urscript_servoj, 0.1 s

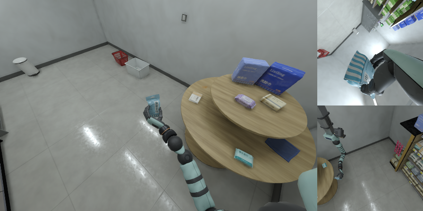R joints 70 -11 120 -17 -12 -89, 229 -462 386, 0 -99 13, 100 0 0, 56, tips 15 11 125, 24 81 126, 5 82 126, -13 75 122, -34 75 110. Torso joints 358. Base. Head -90 52. Camera 200 -75 917, 0 -62 -79, -100 0 0
servoj([1.2236, -0.1957, 2.0969, -0.3046, -0.2131, -1.5464])
rq_move(106)
set_thumb([0.015, 0.011, 0.125])
set_index([0.024, 0.081, 0.126])
set_middle([0.005, 0.082, 0.126])
set_ring([-0.013, 0.075, 0.122])
set_little([-0.034, 0.075, 0.110])
set_torso([0.358])
set_base([0.000, 0.000, 0.0000])
set_head([-1.5695, 0.9070])

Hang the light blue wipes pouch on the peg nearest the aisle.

servoj([1.2229, -0.1968, 2.0979, -0.3044, -0.2129, -1.5464])
rq_move(147)
set_thumb([0.015, 0.016, 0.124])
set_index([0.024, 0.078, 0.125])
set_middle([0.005, 0.079, 0.125])
set_base([0.023, 0.047, 0.0529])
set_head([-1.5684, 0.9073])
